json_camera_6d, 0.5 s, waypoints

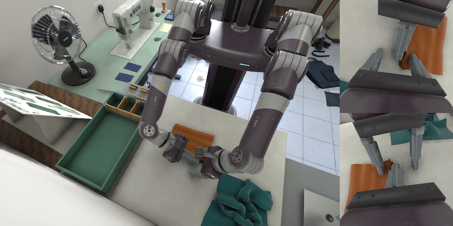R 94 185 637, 76 59 28, -41 76 -51, 0. L 102 190 630, -45 30 84, 41 -77 49, 74. Base. Camera 657, -4 -54 -84
{"right": {"position": [0.094, 0.185, 0.637], "rotation": [0.512, -0.269, -0.815, -0.408, 0.759, -0.507], "gripper": 0.000}, "left": {"position": [0.102, 0.190, 0.630], "rotation": [-0.794, -0.564, -0.227, 0.409, -0.771, 0.488], "gripper": 0.074}, "base": [0.000, 0.000, 0.000]}

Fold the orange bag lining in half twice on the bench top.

{"right": {"position": [0.097, 0.176, 0.633], "rotation": [0.512, -0.265, -0.817, -0.404, 0.765, -0.501], "gripper": 0.000}, "left": {"position": [0.102, 0.192, 0.634], "rotation": [-0.794, -0.566, -0.224, 0.409, -0.768, 0.492], "gripper": 0.074}, "base": [0.000, 0.000, 0.000]}
